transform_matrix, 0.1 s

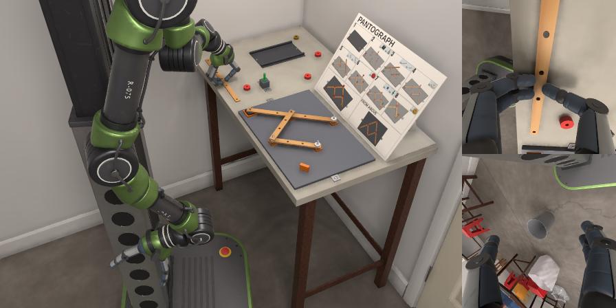R -82 -238 718, -52 -11 -85, 85 -6 -52, 126, tips 0 -75 146, 12 74 147, -12 74 147. L 190 505 802, 0 1 -100, 94 35 0, 9, tips 0 13 128, 12 -13 131, -12 -13 130. Base. Camera 170 -1014 1869, 2 73 -69, 100 -6 -4
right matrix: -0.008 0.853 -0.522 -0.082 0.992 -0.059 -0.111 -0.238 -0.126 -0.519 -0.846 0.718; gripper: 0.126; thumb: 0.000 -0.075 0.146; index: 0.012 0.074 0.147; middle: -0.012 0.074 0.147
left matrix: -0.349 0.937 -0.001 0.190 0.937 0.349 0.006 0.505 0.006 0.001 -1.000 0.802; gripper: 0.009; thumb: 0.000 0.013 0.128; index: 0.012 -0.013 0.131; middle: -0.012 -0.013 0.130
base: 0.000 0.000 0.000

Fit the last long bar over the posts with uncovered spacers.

right matrix: -0.008 0.853 -0.522 -0.082 0.992 -0.060 -0.112 -0.237 -0.127 -0.519 -0.845 0.718
left matrix: -0.350 0.937 -0.002 0.190 0.937 0.350 0.006 0.505 0.006 0.001 -1.000 0.813; gripper: 0.000; thumb: 0.000 0.008 0.126; index: 0.012 -0.009 0.129; middle: -0.012 -0.009 0.129
